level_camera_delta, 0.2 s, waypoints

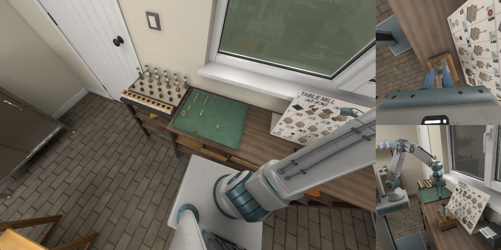R 640 518 212, -1 100 0, 65 1 76, 19. Base. Camera 754, 0 87 50, 100 0 0

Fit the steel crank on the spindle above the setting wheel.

R531504473500476499481 B500500500
